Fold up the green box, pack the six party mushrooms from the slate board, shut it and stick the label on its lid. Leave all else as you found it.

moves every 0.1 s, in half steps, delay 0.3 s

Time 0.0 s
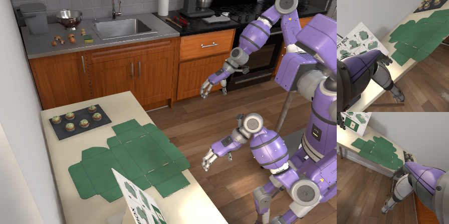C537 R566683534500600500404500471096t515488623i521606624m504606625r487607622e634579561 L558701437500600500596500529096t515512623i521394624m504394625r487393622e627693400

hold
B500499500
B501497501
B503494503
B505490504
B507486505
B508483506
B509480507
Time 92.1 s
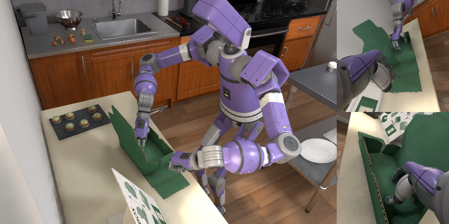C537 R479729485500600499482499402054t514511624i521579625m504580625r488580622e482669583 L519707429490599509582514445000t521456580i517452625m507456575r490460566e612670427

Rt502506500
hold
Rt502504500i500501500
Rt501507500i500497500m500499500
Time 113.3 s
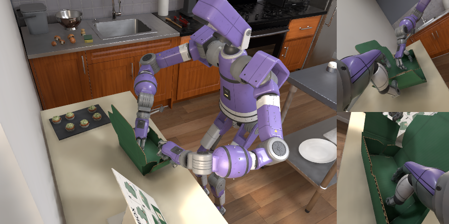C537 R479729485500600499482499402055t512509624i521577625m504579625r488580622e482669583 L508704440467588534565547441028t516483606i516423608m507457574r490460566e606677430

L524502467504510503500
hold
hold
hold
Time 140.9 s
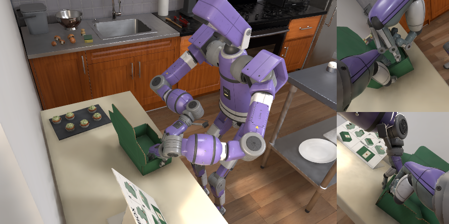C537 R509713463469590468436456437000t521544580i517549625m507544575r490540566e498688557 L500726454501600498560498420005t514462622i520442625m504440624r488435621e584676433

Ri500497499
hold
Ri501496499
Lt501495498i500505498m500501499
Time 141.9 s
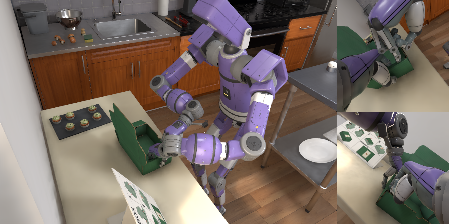C537 R509713463470590469436456437000t521544580i517548624m507544575r490540566e498688557 L500725455501600499560498420009t514464623i520441626m504440624r488434621e584676433

Lt501510501r500494501
Lr500497501
Lt501504501r500502500
Lr500504500
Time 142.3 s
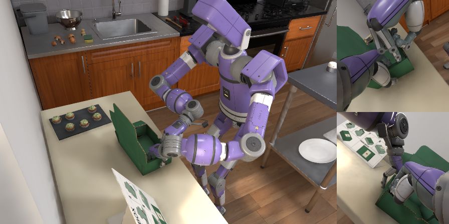C537 R509713463470591470436457436000t521544580i517547624m507544575r490540566e497687556 L500725454501600499560498420024t514471623i521432626m504432625r488427621e584676433

Lt500502501
Lr500501500
L502500504
Ri500500499
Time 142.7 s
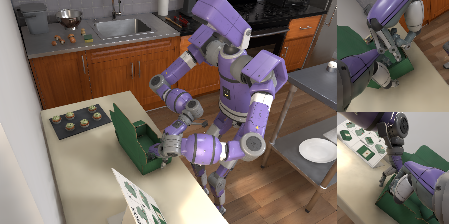C537 R509713463470591470436458436000t521544580i517547624m507544575r490540566e497687556 L500725454501600499560498420031t515476624i521430626m504431625r488430622e584676433

hold
Ri500501500m499500500
hold
R499502503 Lt500502500i500498500m500497500r500498500
R498482505502498499500 Lt500508500i500492500m500492500r500492500
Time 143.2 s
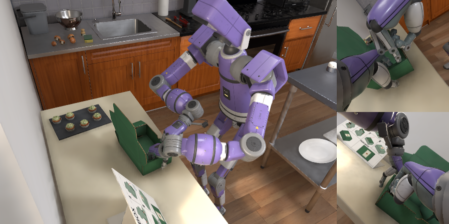C537 R509713463470591470436458436000t521544580i517547624m506543575r490540566e497687556 L500725455501600499560498420031t515477625i521430626m504431625r488429621e584676433

R491460513502496499500 L500496500t500510500i500490500m500490500r500490500
R471452538505490496500 L500472500
R452460567508480494500e445456586 L500446500
R440468584508476494500e440444617 L500430500500498500500
R439470586508474494500 L499432503500496500500
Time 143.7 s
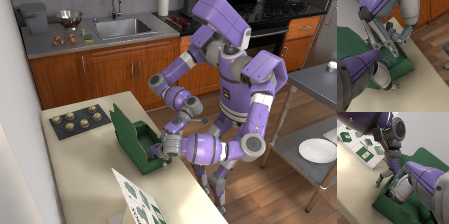C537 R507706466472591470437459434000t521544580i518546624m506543575r490540566e494684559 L500723455501600499560498420049t515485625i521421626m503421625r488420621e584675433

R443476576506470495500 L495444509503488501500
R444480569503468496500 L493454512504478503500
R446486559498466496500 L490470520505468502500
R450490553496466497500 L487480524504462503500
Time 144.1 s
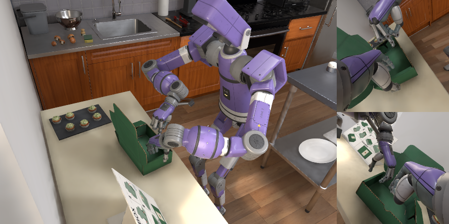C537 R495701482481594471449466421000t521544580i518546624m506543575r490540566e484673584 L500710455500600499563499422052t515487625i521420626m503420625r488419621e584670430

R451492545493464499500 L482490528504460503500
R453496542491462500500e509438575 L481498529501460502500
R455498537491462500500 L479504530500462500500
R456498534491464500500 L479506530499464498500
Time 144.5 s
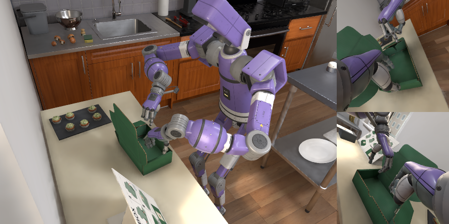C537 R485698493490593466470464412000t521544580i518546624m506543575r490540566e484662606 L497705460499600501580502440052t515487625i521420626m504420625r488419621e586670430

R462498527491472500500 L483508524499470498500
R467496520492480502500 L490510516499480498500
R476498516496484500500 L493512512500484500500
R478500515496484500500 L493512512500486500500
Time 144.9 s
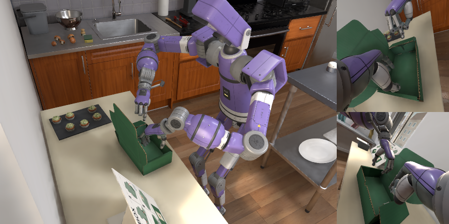C537 R477697500498591458492458410000t521544580i518546624m506543575r490540566e485649615 L493706466499600501592501462052t515487625i521420626m504420625r488419621e584672432

R476502516496480500500 L493520512500484500500
R469504524491470500500 L491540513499482498500e494516510
R465504525488464499500 L493562512499484498500
R465510523486462498500 L493582508500488500500
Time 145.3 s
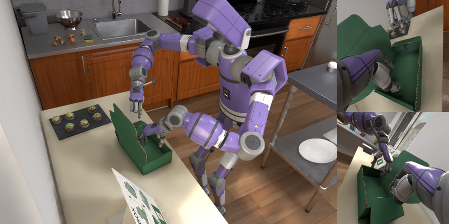C537 R472697503503589455503455411000t521544580i518546624m506543575r490540566e486650616 L491708468500600500596500473052t515487625i521420626m504420625r488419621e582674433

R465512519483464497500 L497584504500494500500
R467520515482464495500 L501570502500496500500
R469522515482464495500e493550439 L501552502
R473526513484464494500e494554426 L500540500
